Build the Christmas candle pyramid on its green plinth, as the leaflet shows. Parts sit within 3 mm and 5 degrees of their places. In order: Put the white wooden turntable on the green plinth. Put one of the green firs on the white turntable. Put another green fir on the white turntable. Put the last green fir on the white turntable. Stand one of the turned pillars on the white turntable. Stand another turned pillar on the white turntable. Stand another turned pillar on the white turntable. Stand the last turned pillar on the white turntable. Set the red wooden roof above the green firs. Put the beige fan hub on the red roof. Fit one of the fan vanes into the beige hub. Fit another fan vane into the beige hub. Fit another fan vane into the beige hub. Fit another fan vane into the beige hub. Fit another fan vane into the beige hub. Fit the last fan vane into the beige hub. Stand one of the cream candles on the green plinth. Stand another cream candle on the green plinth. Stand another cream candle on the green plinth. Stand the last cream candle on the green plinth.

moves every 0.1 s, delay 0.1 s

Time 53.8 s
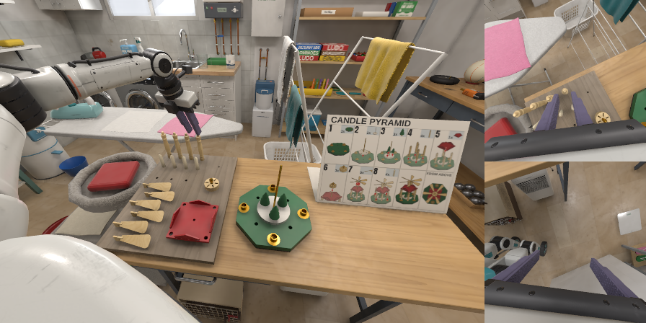C539 R618598200499600500585501448128e592512133 L454587402514594531591499460031e403527318 E531539

L501507503
L502516505
L503521507
L503522507
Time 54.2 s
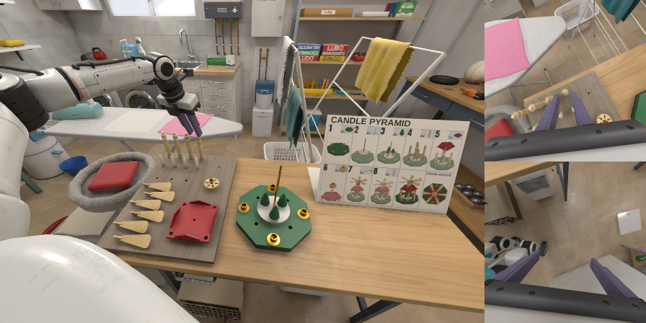C539 R618598200499600500585501448128e592512133 L454591403514594531592500460031e404528319 E531539

L503520507
L503517506
L502510503
hold
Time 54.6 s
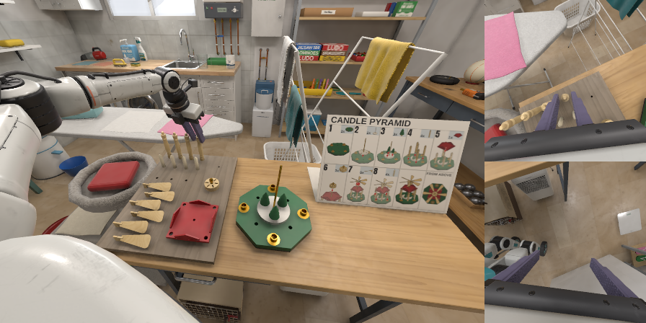C539 R618598200499600500585501448128e592512133 L456600406514594531592500460031e407531321 E531539

hold
L500499500500500500469
hold
L500500500
hold
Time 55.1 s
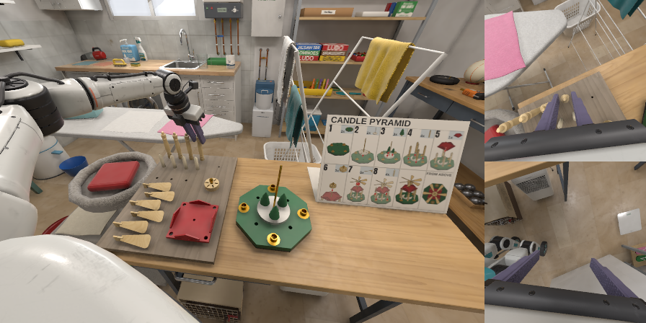C539 R618598200499600500585501448128e592512133 L456600406514594531592500460031e407531321 E531539

hold
hold
hold
hold
L500490500
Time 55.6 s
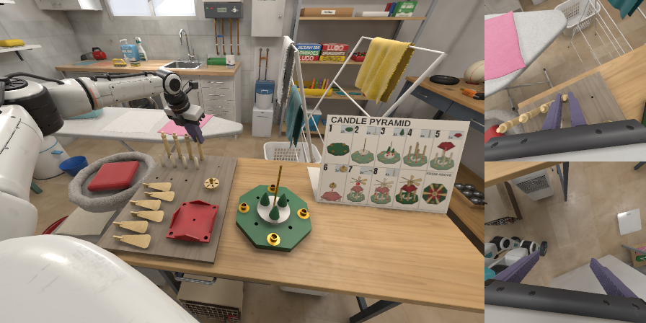C539 R618598200499600500585501448128e592512133 L456600406514594531592500460016e407531321 E531539

L502480498
L509471491
L518467482e498488497
L529466473e500484497
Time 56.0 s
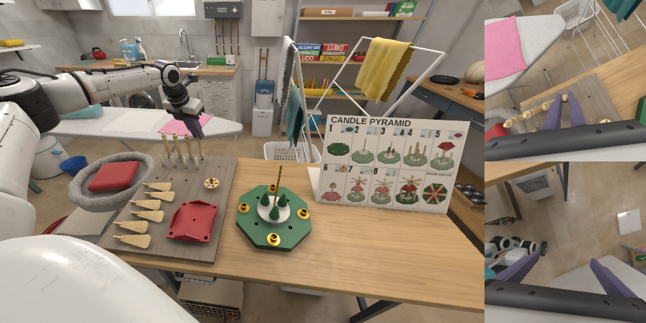C539 R618598200499600500585501448128e592512133 L458593404514594531592500460016e407529320 E531539

L538470465
L544476462
L547483461
L549489461e517486506
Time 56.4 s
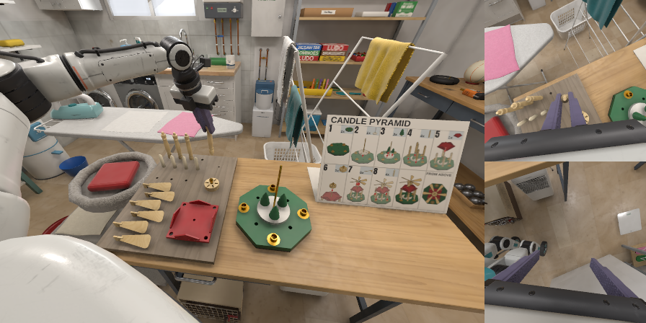C539 R618598200499600500585501448128e592512133 L473579390514594532592500460016e407523320 E531539

L551494462e522485507
L552500463e527488509
L552504464e531489509
L552508465499501499500e535490509
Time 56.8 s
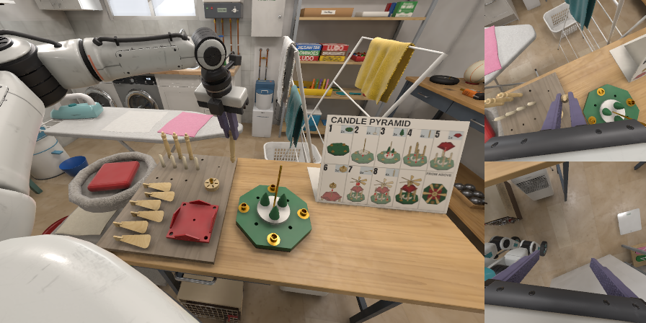C539 R618598200499600500585501448128e592512133 L495577374513594532592500460016e417517323 E531539

L552512466e539492509
L553517468e544494508
L552520470
L549523473
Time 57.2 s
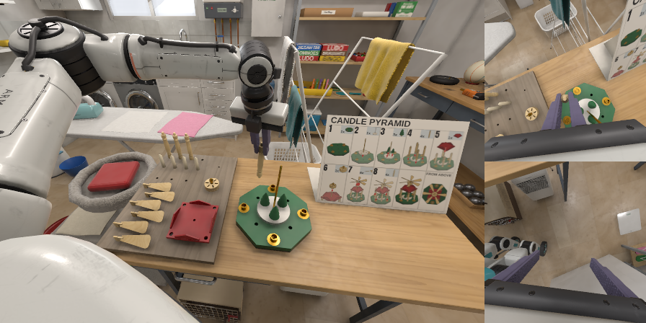C539 R619598200499600500585500448128e592512133 L518582359514594531591500460016e435513327 E531539

L544523477
L533520483
L522514489
L510507495e510500499
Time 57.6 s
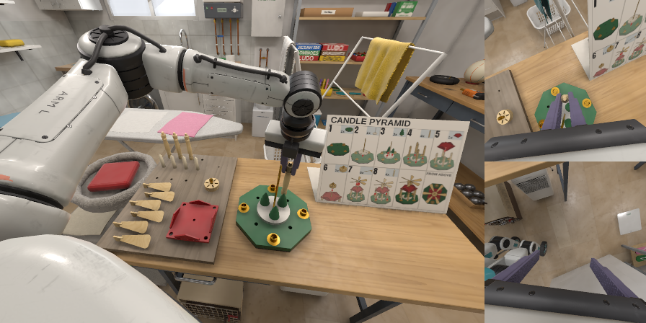C539 R618598200499600500585501448128e591512133 L537592348514594531592500460016e454516328 E531539

L503502499
hold
hold
L500501500
L499503500
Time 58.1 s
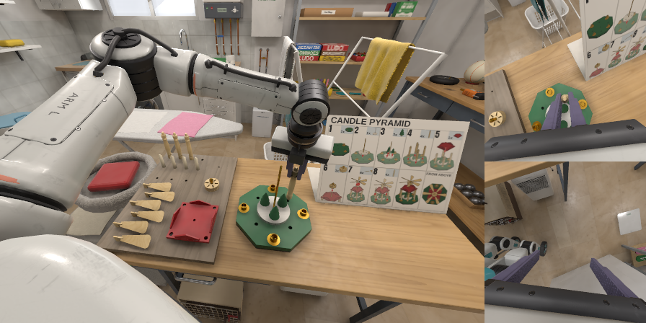C539 R618598200499600500585501448128e592512133 L540594347514594531591499459016e457516328 E531539

L499504500
L500504501
L500505501
L500505500
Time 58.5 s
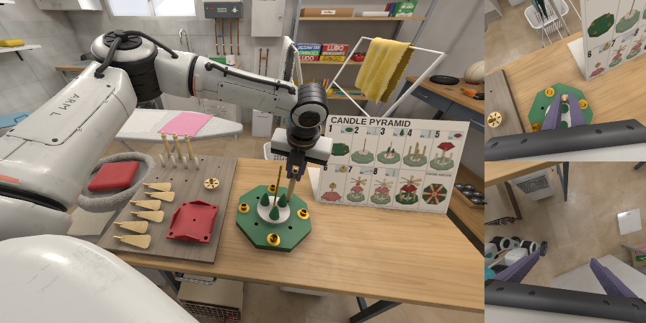C539 R618598200499600500585501448128e592512133 L540595347514594531591499459016e457517328 E531539

L500504500
L500504500
L500504500
L500504500
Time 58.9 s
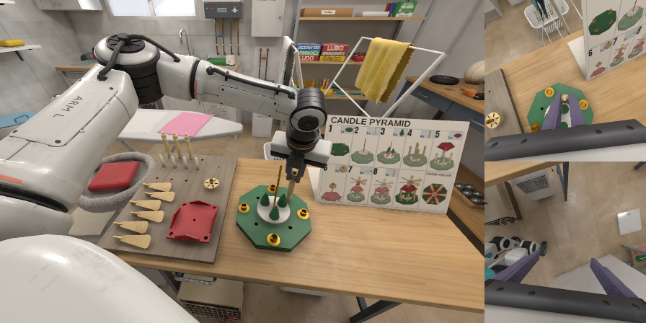C539 R618598200499600500585501448128e592512133 L540597347514594531591499459016e457518329 E531539

L500503500
L500502500
hold
hold
